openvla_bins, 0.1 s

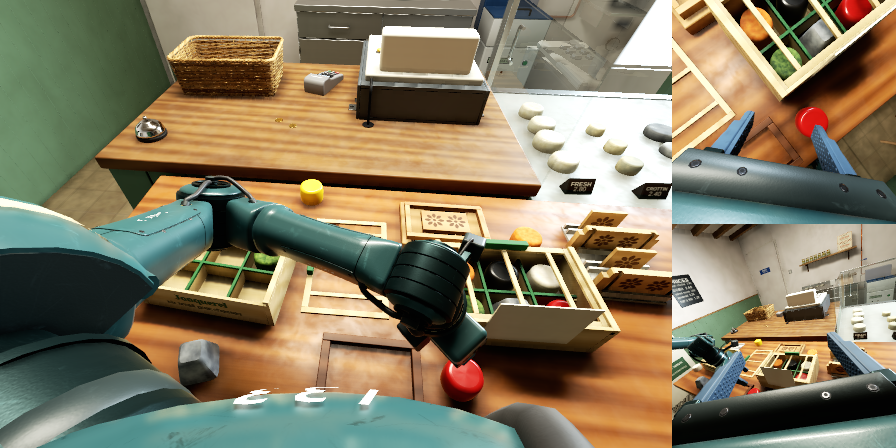R 472 96 173, -36 -62 70, 93 -22 28, 110. L 148 153 464, 32 49 82, 57 59 -57, 77. Base. Head 30 46. Camera 1399, 0 -70 -72

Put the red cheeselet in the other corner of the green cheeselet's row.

128 128 128 128 128 128 255 136 134 123 128 128 128 178 128 128 128 128 128
